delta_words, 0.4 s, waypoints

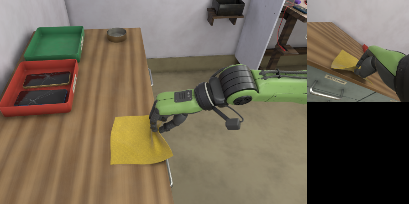R 24 464 396, -32 94 8, -94 -33 2, 0, tips 15 40 124, 17 54 125, 6 45 66, -10 43 57. Camera 507, 2 68 73, 100 -2 0

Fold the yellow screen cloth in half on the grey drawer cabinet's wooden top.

R right 1 tipaway 0 open 1t500504499i501496499m500500499r500500500
